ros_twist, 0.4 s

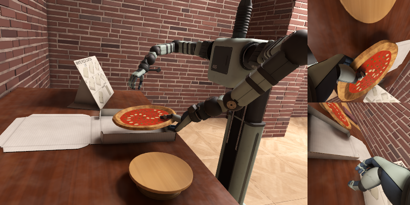R 478 -273 937, 10 8 -99, 81 58 13, 34, tips 13 16 105, 18 62 106, 4 63 105, -11 63 102. L 472 187 924, 72 -69 4, -3 2 100, 4, tips 13 -35 104, 18 -52 105, 4 -52 105, -10 -51 102. Base. Camera 745 879 1207, -30 -91 -29, -95 29 10

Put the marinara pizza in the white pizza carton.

right_twist: {linear: {x: 0.000, y: -0.001, z: 0.000}, angular: {x: 0.00, y: 0.00, z: 0.00}}
right_gripper: {position: 0.034}
right_thumb: {thumb_x: 0.000, thumb_y: 0.000, thumb_z: 0.000}
right_index: {index_x: 0.000, index_y: 0.000, index_z: 0.000}
right_middle: {middle_x: 0.000, middle_y: 0.000, middle_z: 0.000}
right_ring: {ring_x: 0.000, ring_y: 0.000, ring_z: 0.000}
left_twist: {linear: {x: 0.014, y: -0.188, z: -0.003}, angular: {x: 0.02, y: 0.02, z: -0.05}}
left_gripper: {position: 0.000}
left_thumb: {thumb_x: 0.000, thumb_y: 0.000, thumb_z: 0.000}
left_index: {index_x: 0.000, index_y: 0.000, index_z: 0.000}
left_middle: {middle_x: 0.000, middle_y: 0.000, middle_z: 0.000}
left_ring: {ring_x: 0.000, ring_y: 0.000, ring_z: 0.000}
cmd_vel: {linear: {x: 0.000, y: 0.000}, angular: {z: 0.000}}
